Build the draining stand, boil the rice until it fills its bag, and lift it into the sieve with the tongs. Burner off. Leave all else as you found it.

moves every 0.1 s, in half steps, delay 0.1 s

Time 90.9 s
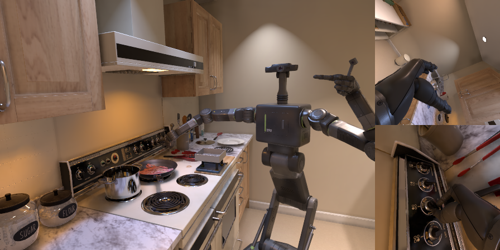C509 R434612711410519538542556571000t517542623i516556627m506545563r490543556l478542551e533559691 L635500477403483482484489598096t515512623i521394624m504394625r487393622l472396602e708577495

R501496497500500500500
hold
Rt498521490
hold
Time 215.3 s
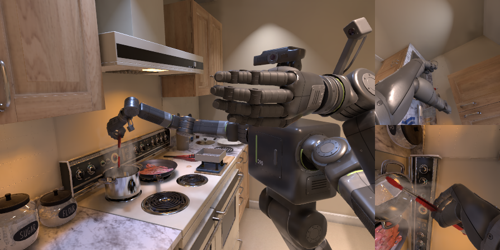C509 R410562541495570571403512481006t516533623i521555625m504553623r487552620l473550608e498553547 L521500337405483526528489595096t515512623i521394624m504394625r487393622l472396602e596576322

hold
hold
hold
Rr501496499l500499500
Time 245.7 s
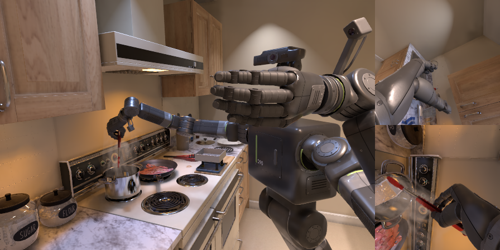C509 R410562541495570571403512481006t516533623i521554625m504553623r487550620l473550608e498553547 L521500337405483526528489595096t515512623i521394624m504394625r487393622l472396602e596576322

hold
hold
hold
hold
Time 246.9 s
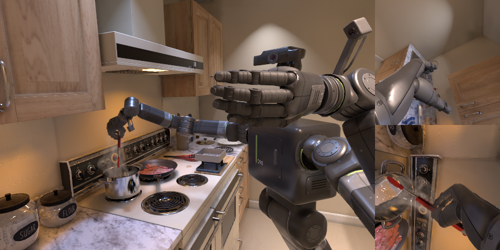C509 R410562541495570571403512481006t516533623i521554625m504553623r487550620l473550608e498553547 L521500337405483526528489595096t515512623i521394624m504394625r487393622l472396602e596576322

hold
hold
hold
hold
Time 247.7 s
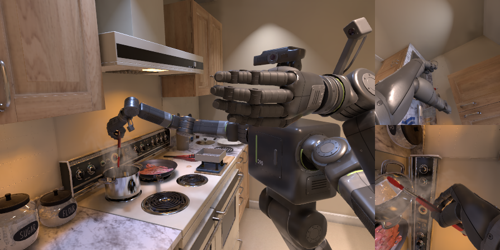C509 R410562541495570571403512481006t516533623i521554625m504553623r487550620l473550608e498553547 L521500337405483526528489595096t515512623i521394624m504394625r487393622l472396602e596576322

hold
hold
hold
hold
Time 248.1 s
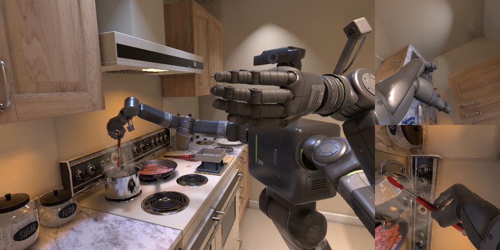C509 R410562541495570571403512481006t516533623i521554625m504553623r487550620l473550608e498553547 L521500337405483526528489595096t515512623i521394624m504394625r487393622l472396602e596576322

hold
hold
hold
hold
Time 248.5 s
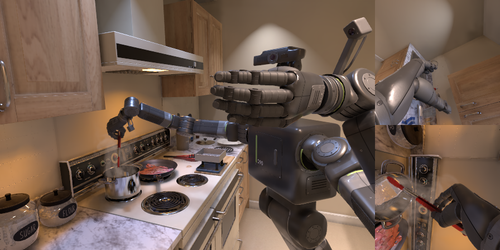C509 R410562541495570571403512481006t516533623i521554625m504553623r487550620l473550608e498553547 L521500337405483526528489595096t515512623i521394624m504394625r487393622l472396602e596576322

hold
hold
hold
hold
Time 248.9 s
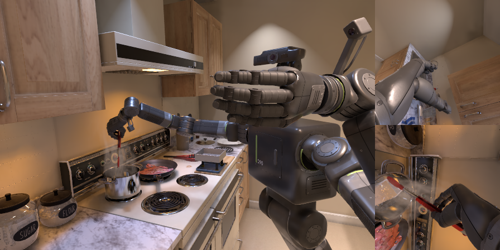C509 R410562541495570571403512481006t516533623i521554625m504553623r487550620l473550608e498553547 L521500337405483526528489595096t515512623i521394624m504394625r487393622l472396602e596576322

hold
hold
hold
hold
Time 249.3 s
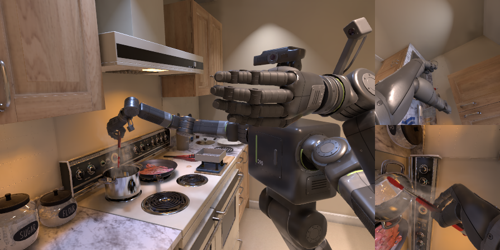C509 R410562541495570571403512481006t516533623i521554625m504553623r487550620l473550608e498553547 L521500337405483526528489595096t515512623i521394624m504394625r487393622l472396602e596576322

hold
hold
hold
hold
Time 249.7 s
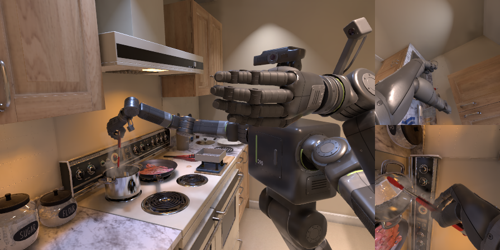C509 R410562541495570571403512481006t516533623i521554625m504553623r487550620l473550608e498553547 L521500337405483526528489595096t515512623i521394624m504394625r487393622l472396602e596576322

hold
Rt498543475i498473485m501484489r502493497
hold
hold
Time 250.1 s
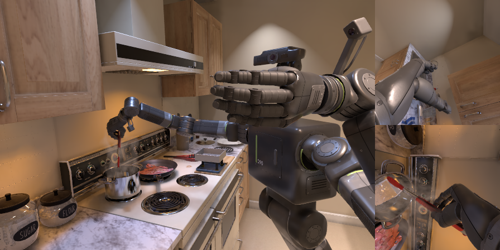C509 R410562541495570571403512481006t516533623i521554625m504552623r488550620l473550608e498553547 L521500337405483526528489595096t515512623i521394624m504394625r487393622l472396602e596576322

hold
hold
Rr501494497
hold
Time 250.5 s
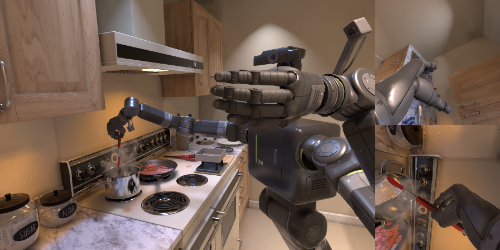C509 R410562541495570571403512481006t516533623i521554625m504552623r488550620l473550608e498553547 L521500337405483526528489595096t515512623i521394624m504394625r487393622l472396602e596576322

hold
hold
hold
hold
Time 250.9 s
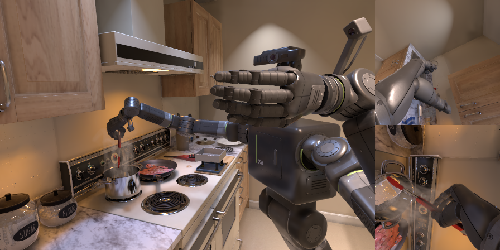C509 R410562541495570571403512481006t516533623i521554625m504552623r488551620l473550608e498553547 L521500337405483526528489595096t515512623i521394624m504394625r487393622l472396602e596576322

hold
hold
hold
hold
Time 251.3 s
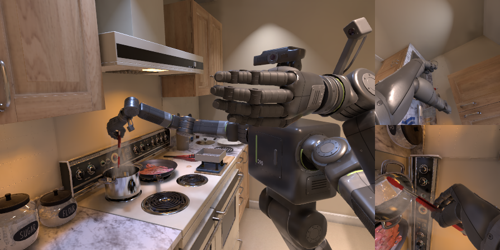C509 R410562541495570571403512481006t516533623i521554625m504552623r488551620l473550608e498553547 L521500337405483526528489595096t515512623i521394624m504394625r487393622l472396602e596576322

hold
hold
hold
hold
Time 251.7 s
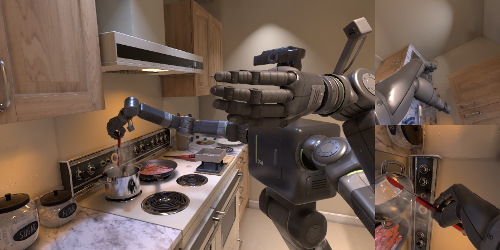C509 R410562541495570571403512481006t516533623i521554625m504552623r488551620l473550608e498553547 L521500337405483526528489595096t515512623i521394624m504394625r487393622l472396602e596576322

hold
hold
hold
hold
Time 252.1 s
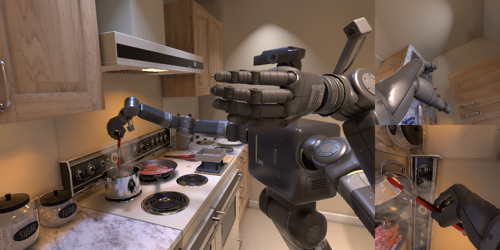C509 R410562541495570571403512481006t516533623i521554625m504552623r488551620l473550608e498553547 L521500337405483526528489595096t515512623i521394624m504394625r487393622l472396602e596576322

hold
hold
hold
hold
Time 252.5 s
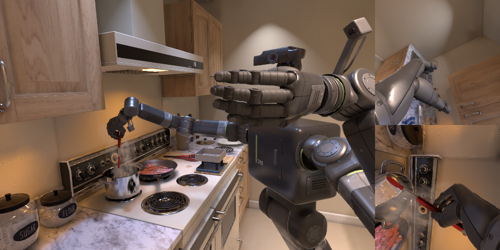C509 R410562541495570571403512481006t516533623i521554625m504552623r488551620l473550608e498553547 L521500337405483526528489595096t515512623i521394624m504394625r487393622l472396602e596576322

hold
hold
hold
hold
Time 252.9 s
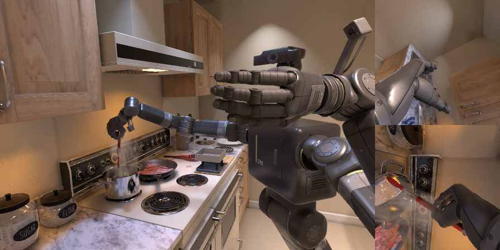C509 R410562541495570571403512481006t516533623i521554625m504552623r488551620l473550608e498553547 L521500337405483526528489595096t515512623i521394624m504394625r487393622l472396602e596576322

hold
hold
hold
hold
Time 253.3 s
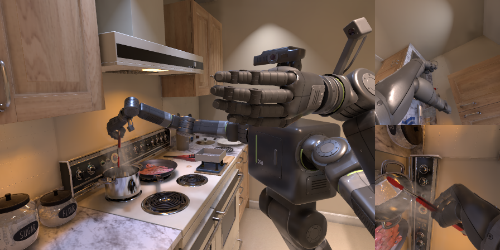C509 R410562541495570571403512481006t516533623i521554625m504552623r488551620l473550608e498553547 L521500337405483526528489595096t515512623i521394624m504394625r487393622l472396602e596576322

hold
hold
hold
hold
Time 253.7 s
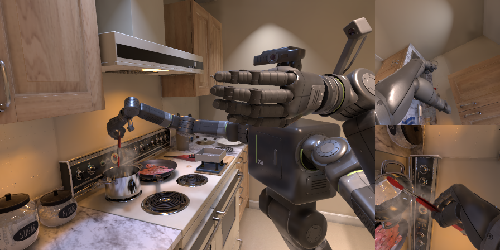C509 R410562541495570571403512481006t516533623i521554625m504552623r488551620l473550608e498553547 L521500337405483526528489595096t515512623i521394624m504394625r487393622l472396602e596576322

hold
hold
hold
hold
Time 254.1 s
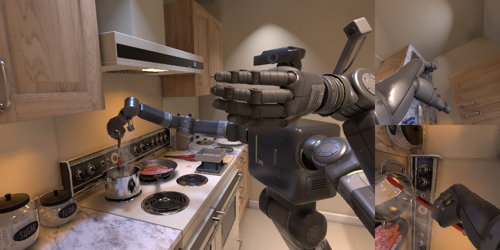C509 R410562541495570571403512481006t516533623i521554625m504552623r488551620l473550608e498553547 L521500337405483526528489595096t515512623i521394624m504394625r487393622l472396602e596576322

hold
hold
hold
hold
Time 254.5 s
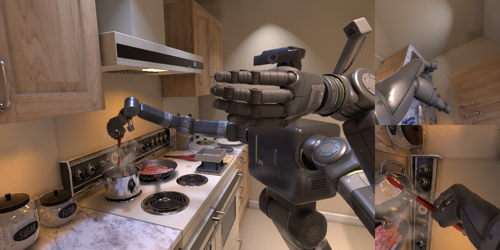C509 R410562541495570571403512481006t516533623i521554625m504552623r488551620l473550608e498553547 L521500337405483526528489595096t515512623i521394624m504394625r487393622l472396602e596576322

hold
hold
hold
hold
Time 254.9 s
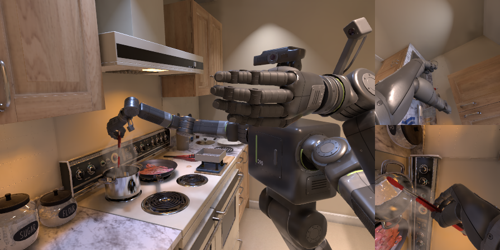C509 R410562541495570571403512481006t516533623i521554625m504552623r488551620l473550608e498553547 L521500337405483526528489595096t515512623i521394624m504394625r487393622l472396602e596576322

hold
hold
hold
hold
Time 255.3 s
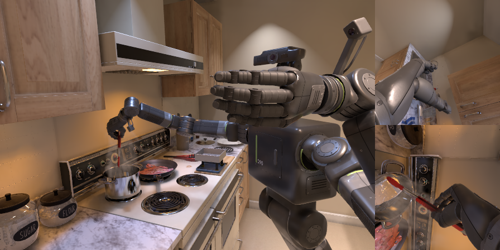C509 R410562541495570571403512481006t516533623i521554625m504552623r488551620l473550608e498553547 L521500337405483526528489595096t515512623i521394624m504394625r487393622l472396602e596576322

hold
hold
hold
hold
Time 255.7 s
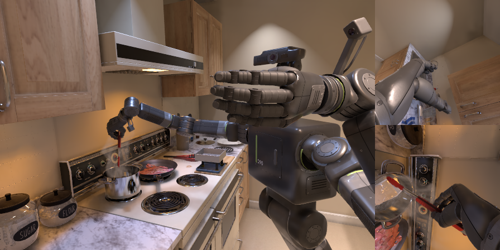C509 R410562541495570571403512481006t516533623i521554625m504552623r488551620l473550608e498553547 L521500337405483526528489595096t515512623i521394624m504394625r487393622l472396602e596576322

hold
hold
hold
hold
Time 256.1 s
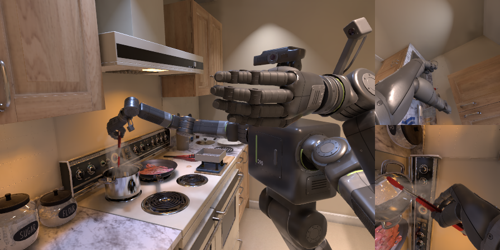C509 R410562541495570571403512481006t516533623i521554625m504552623r488551620l473550608e498553547 L521500337405483526528489595096t515512623i521394624m504394625r487393622l472396602e596576322

hold
hold
hold
hold
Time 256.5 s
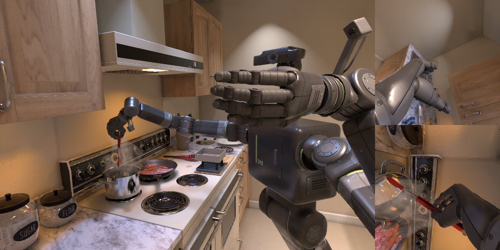C509 R410562541495570571403512481006t516533623i521554625m504552623r488551620l473550608e498553547 L521500337405483526528489595096t515512623i521394624m504394625r487393622l472396602e596576322

hold
hold
hold
hold
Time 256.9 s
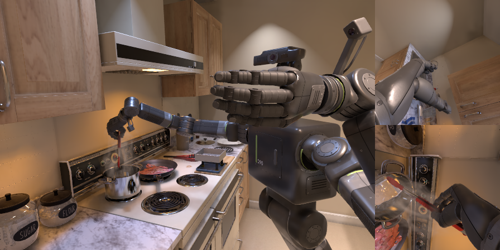C509 R410562541495570571403512481006t516533623i521554625m504552623r488551620l473550608e498553547 L521500337405483526528489595096t515512623i521394624m504394625r487393622l472396602e596576322

hold
hold
hold
hold
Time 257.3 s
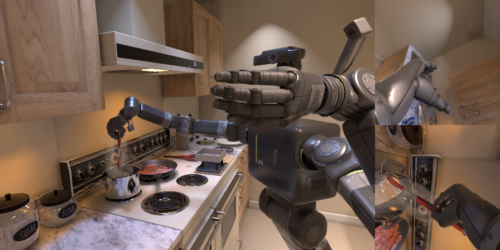C509 R410562541495570571403512481006t516533623i521554625m504552623r488551620l473550608e498553547 L521500337405483526528489595096t515512623i521394624m504394625r487393622l472396602e596576322

hold
hold
hold
hold
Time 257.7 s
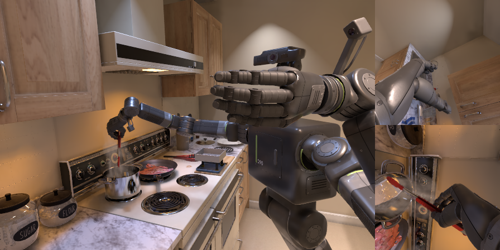C509 R410562541495570571403512481006t516533623i521554625m504552623r488551620l473550608e498553547 L521500337405483526528489595096t515512623i521394624m504394625r487393622l472396602e596576322

hold
hold
hold
hold
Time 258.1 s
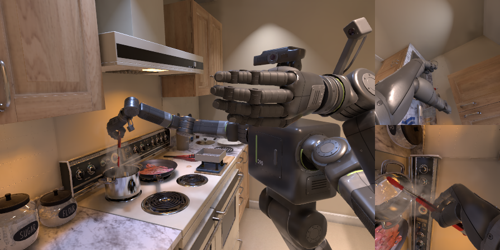C509 R410562541495570571403512481006t516533623i521554625m504552623r488551620l473550608e498553547 L521500337405483526528489595096t515512623i521394624m504394625r487393622l472396602e596576322

hold
hold
hold
hold
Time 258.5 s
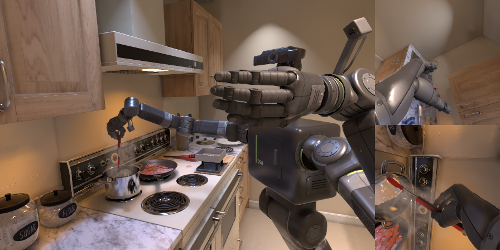C509 R410562541495570571403512481006t516533623i521554625m504552623r488551620l473550608e498553547 L521500337405483526528489595096t515512623i521394624m504394625r487393622l472396602e596576322

hold
hold
hold
hold
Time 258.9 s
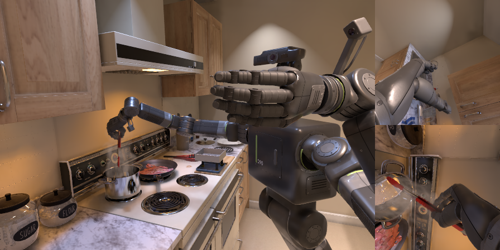C509 R410562541495570571403512481006t516533623i521554625m504552623r488551620l473550608e498553547 L521500337405483526528489595096t515512623i521394624m504394625r487393622l472396602e596576322

hold
hold
hold
hold
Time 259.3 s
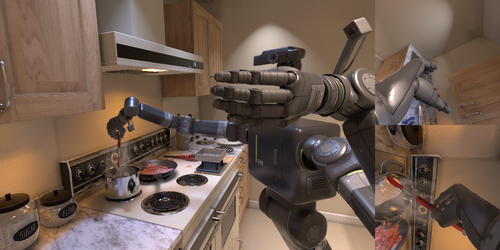C509 R410562541495570571403512481006t516533623i521554625m504552623r488551620l473550608e498553547 L521500337405483526528489595096t515512623i521394624m504394625r487393622l472396602e596576322

hold
hold
hold
hold
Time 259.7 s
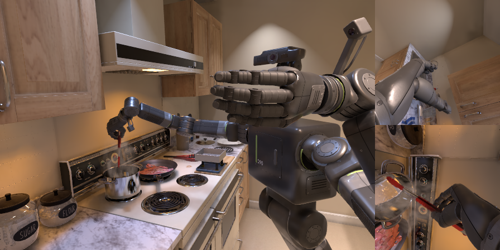C509 R410562541495570571403512481006t516533623i521554625m504552623r488551620l473550608e498553547 L521500337405483526528489595096t515512623i521394624m504394625r487393622l472396602e596576322

hold
hold
hold
hold
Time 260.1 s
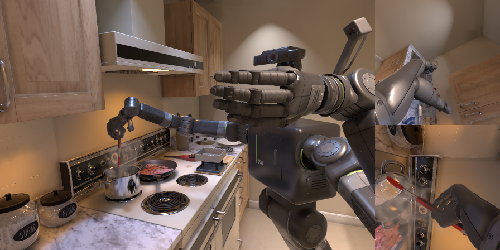C509 R410562541495570571403512481006t516533623i521554625m504552623r488551620l473550608e498553547 L521500337405483526528489595096t515512623i521394624m504394625r487393622l472396602e596576322

hold
hold
hold
hold
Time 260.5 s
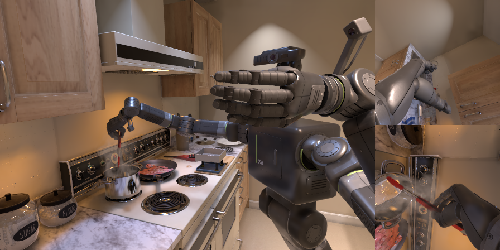C509 R410562541495570571403512481006t516533623i521554625m504552623r488551620l473550608e498553547 L521500337405483526528489595096t515512623i521394624m504394625r487393622l472396602e596576322

hold
hold
hold
hold
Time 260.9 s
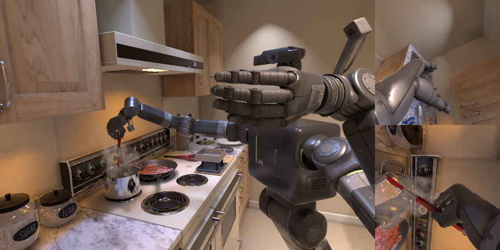C509 R410562541495570571403512481006t516533623i521554625m504552623r488551620l473550608e498553547 L521500337405483526528489595096t515512623i521394624m504394625r487393622l472396602e596576322

hold
hold
hold
hold
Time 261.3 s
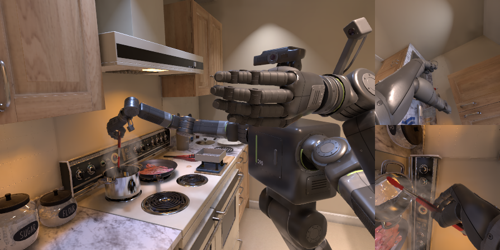C509 R410562541495570571403512481006t516533623i521554625m504552623r488551620l473550608e498553547 L521500337405483526528489595096t515512623i521394624m504394625r487393622l472396602e596576322

hold
hold
hold
hold
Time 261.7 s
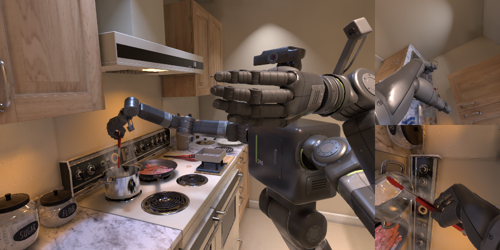C509 R410562541495570571403512481006t516533623i521554625m504552623r488551620l473550608e498553547 L521500337405483526528489595096t515512623i521394624m504394625r487393622l472396602e596576322

hold
hold
Rt499543475i498474485m501485490
hold
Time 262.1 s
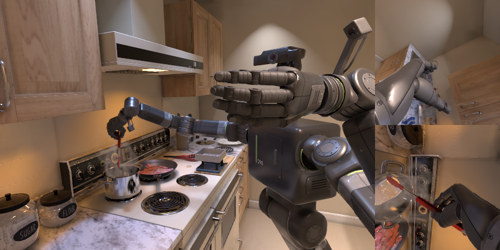C509 R410562541495570571403512481006t516533623i521554625m504552623r488551620l473550608e498553547 L521500337405483526528489595096t515512623i521394624m504394625r487393622l472396602e596576322

hold
Ri498474486m500486491
hold
hold
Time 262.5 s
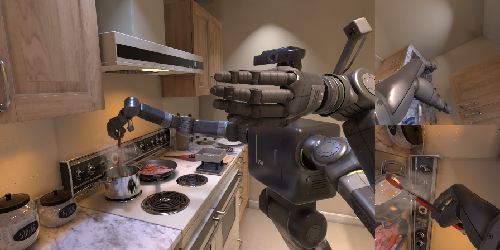C509 R410562541495570571403512481006t516533623i521554625m504553623r488551620l473550608e498553547 L521500337405483526528489595096t515512623i521394624m504394625r487393622l472396602e596576322

Rm502484490
hold
hold
hold
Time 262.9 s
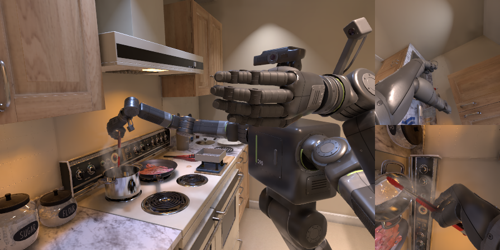C509 R410562541495570571403512481006t515533623i521554625m503552623r488551620l473550608e498553547 L521500337405483526528489595096t515512623i521394624m504394625r487393622l472396602e596576322

hold
hold
hold
hold
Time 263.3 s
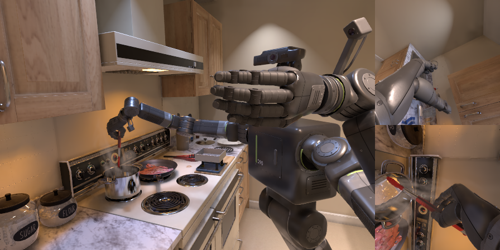C509 R410562541495570571403512481006t515533623i521554625m503552623r488551620l473550608e498553547 L521500337405483526528489595096t515512623i521394624m504394625r487393622l472396602e596576322

hold
hold
hold
hold
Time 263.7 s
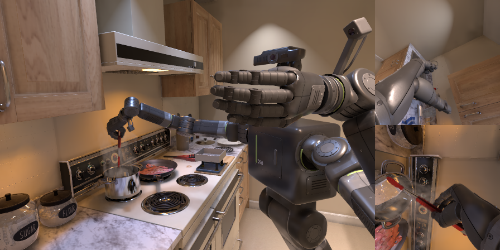C509 R410562541495570571403512481006t515533623i521554625m503552623r488551620l473550608e498553547 L521500337405483526528489595096t515512623i521394624m504394625r487393622l472396602e596576322

hold
hold
hold
hold
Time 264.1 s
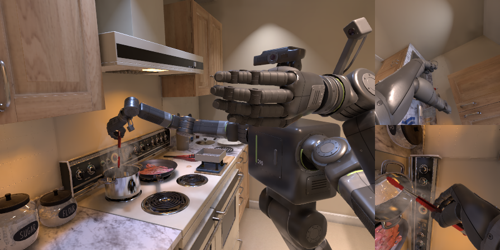C509 R410562541495570571403512481006t515533623i521554625m503552623r488551620l473550608e498553547 L521500337405483526528489595096t515512623i521394624m504394625r487393622l472396602e596576322

hold
hold
hold
hold
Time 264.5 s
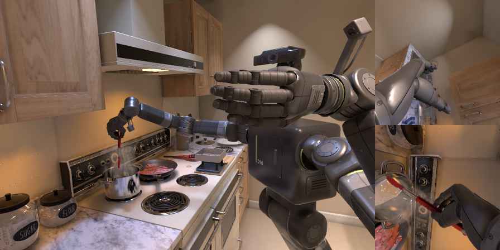C509 R410562541495570571403512481006t515533623i521554625m503552623r488551620l473550608e498553547 L521500337405483526528489595096t515512623i521394624m504394625r487393622l472396602e596576322

hold
hold
hold
hold
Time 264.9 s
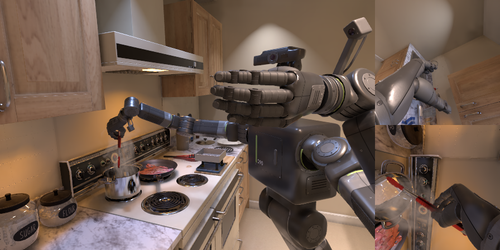C509 R410562541495570571403512481006t515533623i521554625m503552623r488551620l473550608e498553547 L521500337405483526528489595096t515512623i521394624m504394625r487393622l472396602e596576322

hold
hold
hold
hold
